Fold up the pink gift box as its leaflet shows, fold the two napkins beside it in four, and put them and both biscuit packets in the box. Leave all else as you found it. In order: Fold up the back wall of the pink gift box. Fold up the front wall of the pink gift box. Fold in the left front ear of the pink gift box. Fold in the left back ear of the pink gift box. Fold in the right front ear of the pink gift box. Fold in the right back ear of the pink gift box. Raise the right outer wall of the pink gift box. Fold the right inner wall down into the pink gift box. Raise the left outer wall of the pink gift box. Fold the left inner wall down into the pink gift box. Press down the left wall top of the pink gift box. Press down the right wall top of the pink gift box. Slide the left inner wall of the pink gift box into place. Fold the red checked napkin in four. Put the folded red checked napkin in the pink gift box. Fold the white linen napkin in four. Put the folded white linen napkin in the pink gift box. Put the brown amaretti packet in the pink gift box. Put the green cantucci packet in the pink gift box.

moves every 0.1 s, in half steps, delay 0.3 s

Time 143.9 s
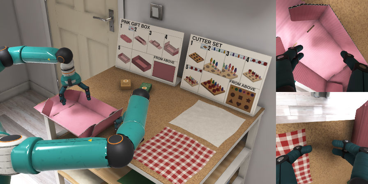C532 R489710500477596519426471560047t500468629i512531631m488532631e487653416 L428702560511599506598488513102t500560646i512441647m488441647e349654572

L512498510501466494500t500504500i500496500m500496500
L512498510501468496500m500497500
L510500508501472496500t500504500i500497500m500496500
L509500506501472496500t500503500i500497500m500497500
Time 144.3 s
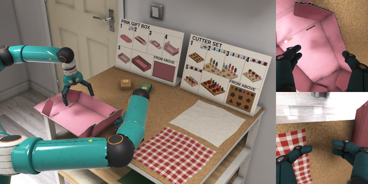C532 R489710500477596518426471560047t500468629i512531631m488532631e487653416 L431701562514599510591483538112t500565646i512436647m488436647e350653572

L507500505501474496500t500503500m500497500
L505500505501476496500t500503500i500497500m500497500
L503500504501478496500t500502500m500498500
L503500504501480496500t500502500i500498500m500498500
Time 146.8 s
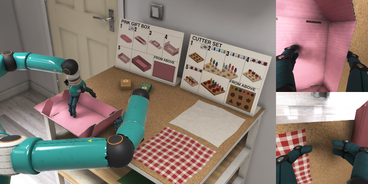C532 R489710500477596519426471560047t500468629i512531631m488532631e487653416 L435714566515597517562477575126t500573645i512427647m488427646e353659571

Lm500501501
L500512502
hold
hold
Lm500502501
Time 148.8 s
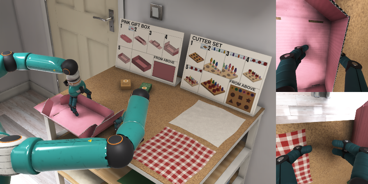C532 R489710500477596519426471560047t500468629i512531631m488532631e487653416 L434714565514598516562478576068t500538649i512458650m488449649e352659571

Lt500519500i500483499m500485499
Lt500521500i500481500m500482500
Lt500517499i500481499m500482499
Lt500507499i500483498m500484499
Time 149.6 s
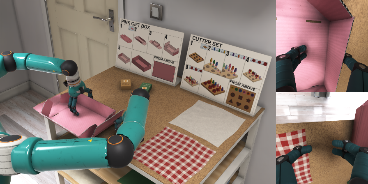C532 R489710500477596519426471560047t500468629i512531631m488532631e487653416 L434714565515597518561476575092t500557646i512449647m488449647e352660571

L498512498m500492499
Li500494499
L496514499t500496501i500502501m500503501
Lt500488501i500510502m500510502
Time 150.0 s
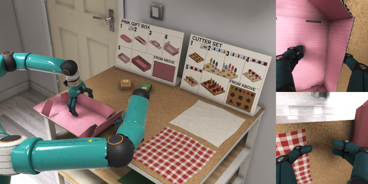C532 R489710500477596519426471560047t500468629i512531631m488532631e487653416 L434714565515597518561477575098t500557645i512442646m488441646e352659571

L496516499t500478500i500518502m500518502
L498516498t500471497i500524500m500525500
L498514502t500477497i500523500
Lt500481496i500519498m500518498
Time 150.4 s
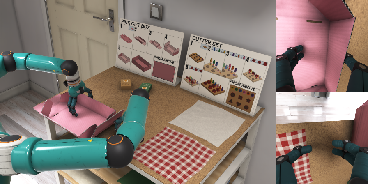C532 R489710500477596519426471560047t500468629i512531631m488532631e487653416 L434714565515597517562477576094t500554646i512443646m488443646e352660571

L498510498t500486496i500512498m500511498
L497508496t500492496i500508499
L498508498t500501497i500501499m500500501
L500508498t500505498i500496499m500496500
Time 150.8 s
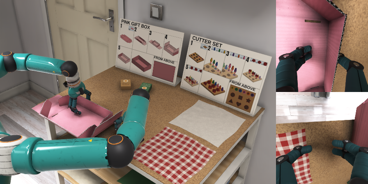C532 R489710500477596518426471560047t500468629i512531631m488532631e487653416 L434716565515597518561477575044t500528644i512467646m488467646e352660571

L500510500t500508500i500492500m500492501
Lt500509501i500491501m500490501
Lt500509501i500490501m500489501
Lt500508502i500490501m500488501
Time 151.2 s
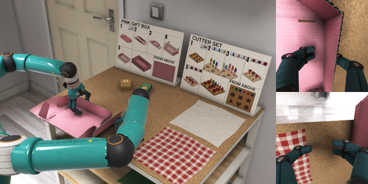C532 R489710500477596519426471560047t500468629i512531631m488532631e487653416 L433717564515597518561476575035t500525640i512473644m488474644e351661572

Lt500506501i500489501m500488501
Lt500508501i500485500m500484500
Li500484500m500483500
Li500483500m500483500
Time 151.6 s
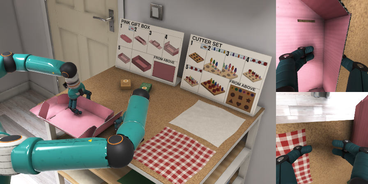C532 R489710500477596519426471560047t500468629i512531631m488532631e487653416 L433717565515597518561476575048t500535642i512470643m488471643e351661572

Li500485501m500484501
L497514496i500486501m500485501
Li500487501m500486501
Li500487501m500486501
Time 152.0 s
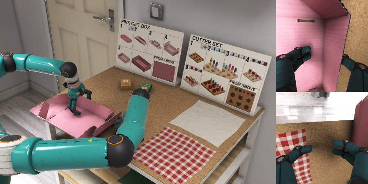C532 R489710500477596519426471560047t500468629i512531631m488532631e487653416 L433716565515597518561476575063t500543643i512462643m488463643e352661572

L500500500500500500500i500487501m500486501
Li500487502m500486501
Lm500490501
Li500495501m500495501
Li500496501m500497501
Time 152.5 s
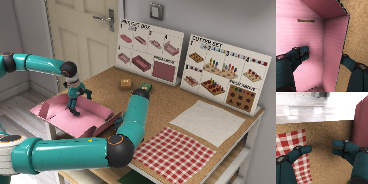C532 R489710500477596519426471560047t500468629i512531631m488532631e487653416 L434716565515597518561477576071t500543643i512455643m488455643e352660572

Li500498501m500499501
L500504498i500499500m500500501
L500500500i500500501m500501500
L498498498502498500500i500501500m500502500
L495496497502496500500i500503500m500504500
L492496491502496500500i500504499m500505499
L490498490500496500500i500505499m500505499
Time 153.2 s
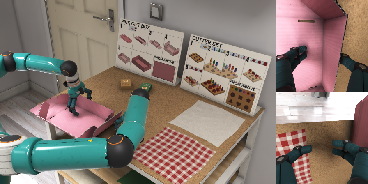C532 R489710500477596519426471560047t500468629i512531631m488532631e487653416 L434715565515597518561477576075t500543643i512452645m488451645e352660571

L487500488500496500500
L490500490m500502500
L495500495
hold
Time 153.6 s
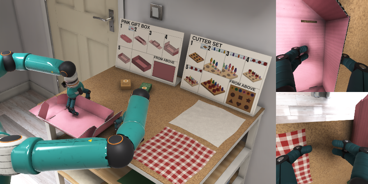C532 R489710500477596519426471560047t500468629i512531631m488532631e487653416 L432714563515597519559476577071t500543643i512456644m488456644e351659572

hold
R489498486
R478498470500498500500
R472496463 L500500502498500500500
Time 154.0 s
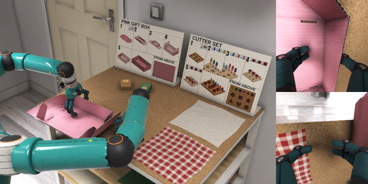C532 R489710500477596519426471560047t500468629i512531631m488532631e487653416 L431714562514597519558476578069t500544643i512458644m488458644e350659572

R470496463 L503500504
R466496462500498500500 L503502504498500502500
R461498459 L502502502
R455498458500496502500 L502500502
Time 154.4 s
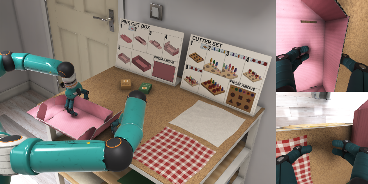C532 R485709495477596518425471560047t500468629i512531631m488532631e486651411 L431715562514597519558476578069t500544643i512458644m488458644e350659572

R448498455 L503500504498500500500
R442500454 L503500504
R436500456500498500500 L503502504498500502500
R424502458 L503502504496500503500
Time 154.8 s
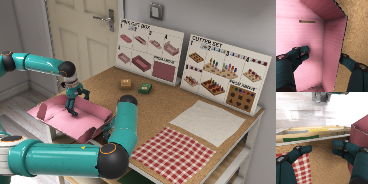C532 R477709486477596518424471558047t500468629i512531631m488532631e484648401 L431715563513597518559478578069t500543643i512458644m488458644e351660572

R413504462498498502500 L503502505
R408508480 L503502505498500502500
R409510502 L505502503498500502500
R416512527 L505502505496500503500
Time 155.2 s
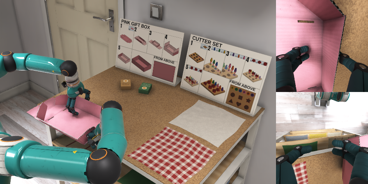C532 R463709476477596518423471557047t500468629i512531631m488532631e479644391 L432715563512598516559480578069t500543643i512458644m488458644e352660571

R425514544e536524576 L503500505
R429514551e533524595 L503502505
R429512553 L503502504498500500500
R434512550
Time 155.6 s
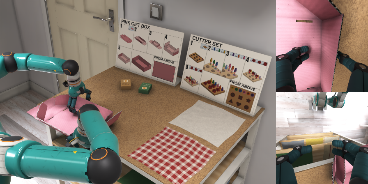C532 R443711476477596517423471557047t500468629i512531631m488532631e481646395 L433715564510598514559483579069t500543643i512458644m488458644e353660571

R442510548 L502500502498500502500
R451510542 L503500504
R459508539
R469506539 L500500502498500500500
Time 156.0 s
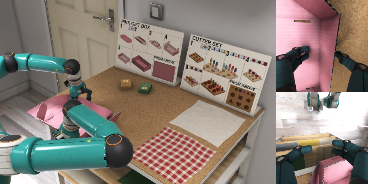C532 R428714487476596517423471557047t500468629i512531631m488532631e487652417 L433716565510599513559484579069t500543643i512458644m488458644e353660571

R477506539 L500500502
R483506538e491502549
R487504535e490502543
R492502522
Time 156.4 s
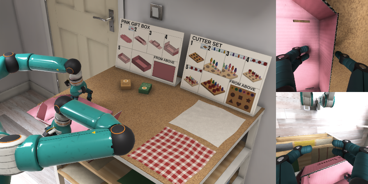C532 R419716496476596517424471557047t500468629i512531631m488532631e487656434 L434716566509599512559485579069t500543643i512458644m488458644e354660570

hold
hold
hold
hold
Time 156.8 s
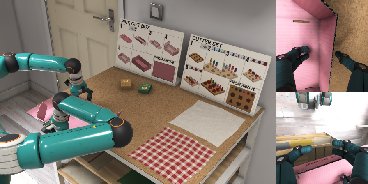C532 R416716503476596517424471557047t500468629i512531631m488532631e486658443 L434716566509599511559486579069t500543643i512458644m488458644e354660570

hold
R500498500
R500496498
hold
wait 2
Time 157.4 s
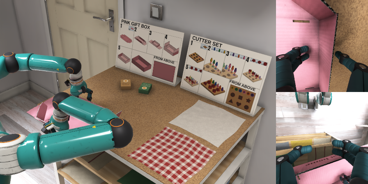C532 R416716502476596518424470557047t500468629i512531631m488532631e486658442 L434716566509599511559486579069t500543643i512458644m488458644e354660570

R501500504
R503500505
R505500507
R506500509
R508500511
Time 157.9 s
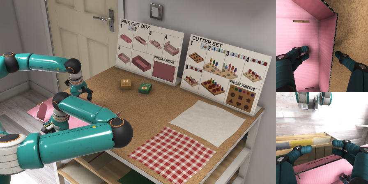C532 R416716503476596518424470557047t500468629i512531631m488532631e486657442 L434716566509599511559486579069t500543643i512458644m488458644e354660570

R508502511
R511502512
R511500514
R509500515m500499500
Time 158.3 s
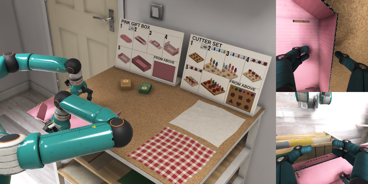C532 R417716504476596518424470557047t500468629i512531631m488532631e486658443 L434716566509599511559486579069t500543643i512458644m488458644e354660570

R509500513
R508500511
R508500509
R505500507
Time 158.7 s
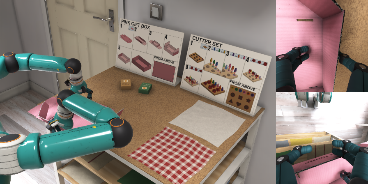C532 R419716507476595518424470557047t500468629i512531631m488532631e486658443 L434716566509599511559486579069t500543643i512458644m488458644e354660570

R505500507
hold
hold
hold
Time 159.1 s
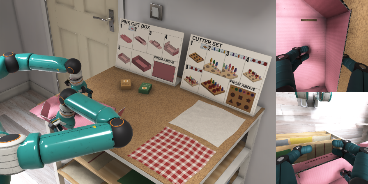C532 R421716509476595518423470557047t500468629i512531631m488531631e486658444 L434716566509599511559486579069t500543643i512458644m488458644e354660570

L500504500500498500500
L498510498
L498514498500496500500
L496514499500494500500
L495518497500494500500
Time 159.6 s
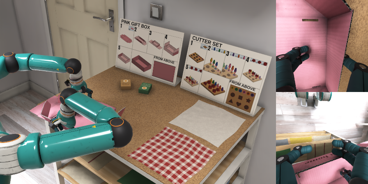C532 R421716510476595518423470557047t500468629i512531631m488531631e486658444 L434716566509599511559486579069t500543643i512458644m488458644e354660570

R500502502 L495518497500494500500
L497520496502494500500m500497501
L498522498502496500500i500496502m500496502
L500524498t500499500i500495502
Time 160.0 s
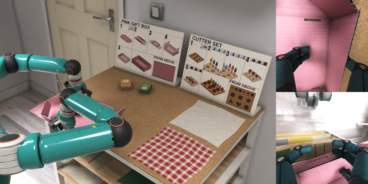C532 R421716510476596518424470557047t500468629i512531631m488531631e486658444 L433717565508599511556486581067t500544643i512460643m488460643e354661570

L500526498502498500500i500494502m500494502
L500524498i500493503m500493503
L500522498t500499501i500492503
L500520498i500490503m500492503
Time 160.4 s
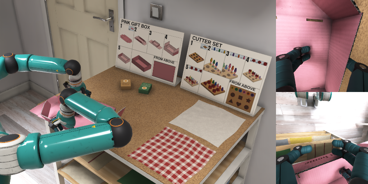C532 R421716510476596518424470557047t500468629i512531631m488531631e486658444 L432717565508599511554487583065t500544643i512462643m488462642e354661570

L499520496m500491502
L499520496t500499500i500489502m500490502
Rm500501500 L499518496i500488502
Li500487502m500489502
Lm500489502
